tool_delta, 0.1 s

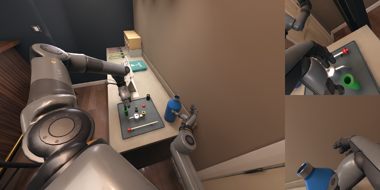R 251 481 364, -21 23 95, 98 0 21, 96, tips 17 -20 118, 30 114 119, 6 115 120, -19 115 117. L -131 540 460, 0 100 -1, -49 0 87, 54, tips 17 -12 123, 27 -82 125, 6 -82 125, -13 -41 67. Base. Head 36 44. Camera 690, 0 70 71, 100 0 0

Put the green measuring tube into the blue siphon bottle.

R501500500500501500500t500500500i500500500m500500500r500501499 L501500513500500505501t500501500i500500500m500501500r500500500 B500500500 E500500
